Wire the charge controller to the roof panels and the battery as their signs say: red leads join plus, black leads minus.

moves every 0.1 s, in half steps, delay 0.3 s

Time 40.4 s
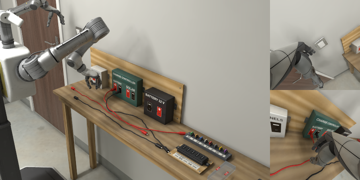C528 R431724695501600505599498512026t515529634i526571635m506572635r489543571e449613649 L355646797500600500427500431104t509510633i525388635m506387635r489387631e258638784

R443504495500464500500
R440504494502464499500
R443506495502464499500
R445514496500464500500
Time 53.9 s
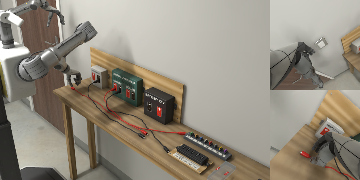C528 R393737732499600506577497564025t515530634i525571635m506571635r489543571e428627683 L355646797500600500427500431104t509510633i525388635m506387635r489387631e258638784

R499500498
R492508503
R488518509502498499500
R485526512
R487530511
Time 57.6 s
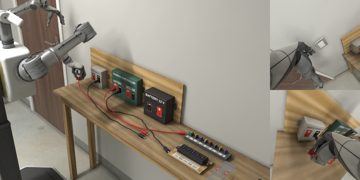C528 R402727737501600506600499500010t516537634i526563635m507564635r489547561e427629685 L354646797500600500427500431104t509510633i525388635m506387635r489387631e258638784

R523506500501536502500t502525490
R521504499501530502500t502525490
R516504498500524500500t502525490
R510502498500518500500t502525490
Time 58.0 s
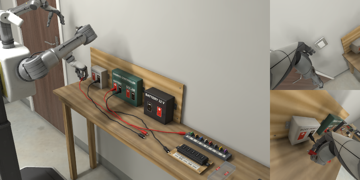C528 R408728737502600505596499472010t516537634i526563635m507564635r489547561e427633686 L355646797500600500427500431104t509510633i525388635m506387635r489387631e258638784

R506500498500512500500t502525490
R503498497t502525490
Rt502525490
Rt502525490
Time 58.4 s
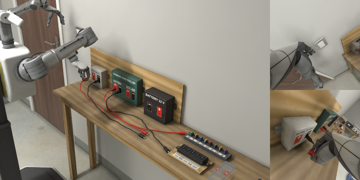C528 R411729737502600505589500454010t516537634i526563635m507564635r489547561e428636686 L355646797500600500427500431104t509510633i525388635m506387635r489387631e258638784

Rt502525490
Rt502525490
Rt502525490
R499500498t501525490
R503500501500506500500t501525490
R505502507500512500500t501525490
R510506516500520500500t501525490
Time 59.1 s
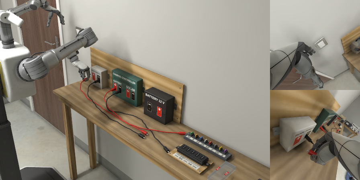C528 R412729737502600505588500452010t516537634i526563635m507564635r489547561e428637686 L355646797500600500427500431104t509510633i525388635m506387635r489387631e258638784

R514510520500526500500t501525490
R515510522500530500500t501525490
R512510521500526500500t501525490
R512506517500520500500t501525490
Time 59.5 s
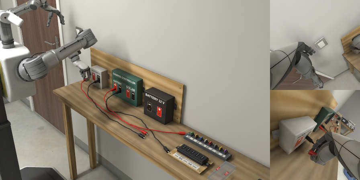C528 R413730740503600504582500443010t516537634i526563635m507564635r489547561e427639688 L354646797500600500427500431104t509510633i525388635m506387635r489387631e258638784

R511504513503516501500t501525490
R510500511503510501500t501525490
R512500510502506499500t501525490m499488495
R512498510t501525490i497486495
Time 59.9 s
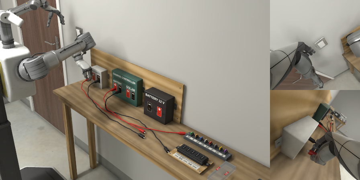C528 R416733745503600503570500429010t516537634i526563635m507564635r489547561e424645691 L355646797500600500427500431104t509510633i525388635m506387635r489387631e258638784

R512498510t501525490
R512498509t501525490m500487494
R511498507500500500500t501525489
Rt501525490
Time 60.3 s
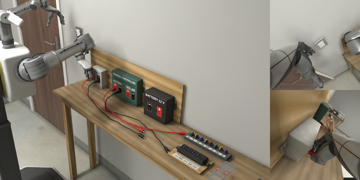C528 R419733748503600503567500426010t516537634i525563635m506564635r489547561e423648692 L355646797500600500427500431104t509510633i525388635m506387635r489387631e258638784

Rt501525490
Rt501525490
Rt501525490
R505498502t502531487i498483493m499485493
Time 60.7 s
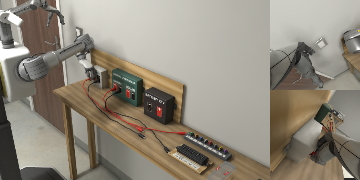C528 R420733749503600503567500426010t516537634i525564635m507563635r489547561e422648692 L354646796500600500427500431104t509510633i525388635m506387635r489387631e258638784

R509498507t505545474i496475487m498478487
R515498512t505547472i495474487m498476487
R518498515t506548471i494472486m498475486
R519498518t507548470i494473487m498474485
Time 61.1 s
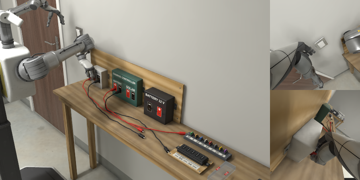C528 R420733749503600503567500426010t516537633i526563635m507563635r489547561e422649692 L354646796500600500427500431104t509510633i525388635m506387635r489387631e258638784

R519500517t507549470
R512498510t507548470
R505498502t507548470
R496498495t507548470
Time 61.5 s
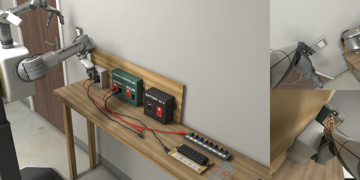C528 R422733751502600502567500426009t517538633i526563635m506563635r489547561e421650693 L354646796500600500427500431104t509510633i525388635m506387635r489387631e258638784

R495498493t507548470
R495498493t507548470
Rt507548470
Rt507548470
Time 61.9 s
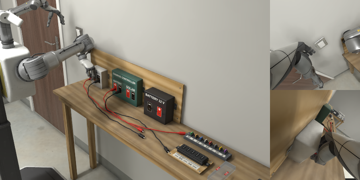C528 R421733750503600503568500426009t517538633i526563635m506563635r489547561e422649693 L355646797500600500427500431104t509510633i525388635m506387635r489387631e258638784

Rt507548470
Rt507548470
Rt505538481i495479491m499480489
Rt501514496i498493498m500493497
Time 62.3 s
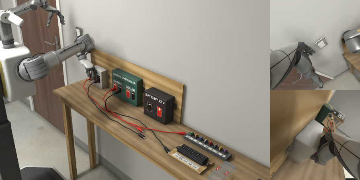C528 R421733750503600503567500426009t517538633i526563635m506563635r489547561e422648692 L355646797500600500427500431104t509510633i525388635m506387635r489387631e258638784

R499498496t500499500i501500500m498500500
Ri502501500m497500500
R497498497t500500499m499500499
Rt500500499i500501499m499500499
Rt500498499i500502499m499502499
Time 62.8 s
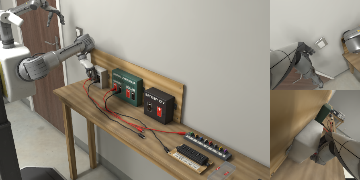C528 R421733750503600503567500426012t516536634i525564636m507564636r489547561e422648692 L355646797500600500427500431104t509510633i525388635m506387635r489387631e258638784

Rt499494500i500506499m500506499r500499503
R499496496t499494501i499506500m500507500r500498506
R497482492t499497501i499504500m501504500r500497507
R495466487500498500500i500500501m501500501r500499506 L502498495
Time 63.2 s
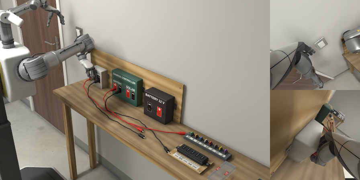C528 R421733750503600503567500426015t516535633i526567635m506567635r489547561e422649692 L355646797500600500427500431104t509510633i525388635m506387635r489387631e258638784

R500450470500492500500m501499500r500499504 L510504486
R508442452500486500500i500499500m500499500r500500503 L519512476
R521442430498476501500 L530520466
R530446414498468501500e556426433 L538526458
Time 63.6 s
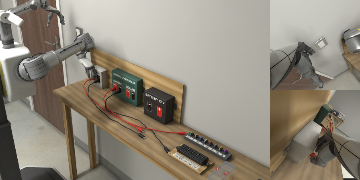C528 R420730749503600503568500427026t515530634i526572635m507572635r489544568e423646691 L355646797500600500427500431104t509510633i525388635m506387635r489387631e258638784

R536448406498466501500 L541528455
R535446404497464499500 L539528456
R535446404496464499500 L538528458
R536448406496464501500 L539528456
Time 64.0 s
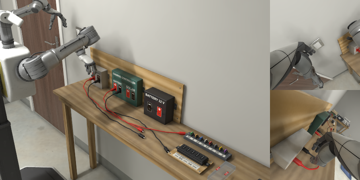C528 R424718736503600504579500439025t515530634i526571635m507571635r489544571e434631680 L361651791500600500427500431104t509510633i525388635m506387635r489387631e263640786

R539448407496464501500 L539528456
R543448408497462499500 L541530455
R546448411497462499500 L540528458
R550448416497464499500e525464365 L540528458
